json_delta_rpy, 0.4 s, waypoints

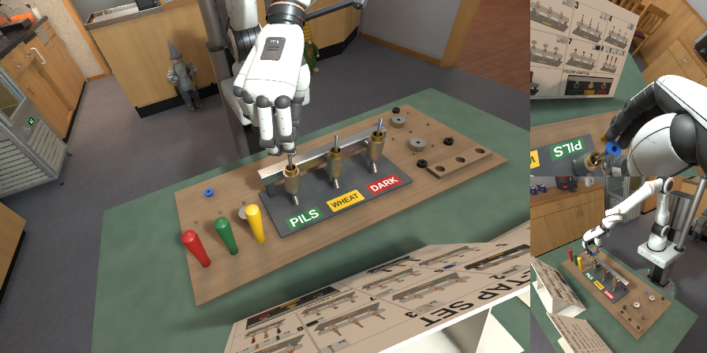R 648 -113 214, 0 0 -100, 69 -73 0, 17, tips 20 47 177, 34 85 178, 9 86 178, -14 60 84, -30 57 76. Base. Camera 1019 -261 518, -69 16 -70, 36 92 -14

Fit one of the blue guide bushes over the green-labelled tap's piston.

{"arm": {"position": {"x": -0.7, "y": -0.2, "z": -4.0}, "rotation": {"roll": 0.1, "pitch": -0.3, "yaw": 0.1}, "grip": 0.01, "thumb": {"thumb_x": -0.2, "thumb_y": 5.7, "thumb_z": -1.6}, "index": {"index_x": -0.2, "index_y": -2.9, "index_z": -0.7}, "middle": {"middle_x": 0.2, "middle_y": -2.6, "middle_z": -0.7}, "ring": {"ring_x": -0.2, "ring_y": 0.3, "ring_z": -0.5}, "little": {"little_x": 0.6, "little_y": 0.0, "little_z": 0.1}}}
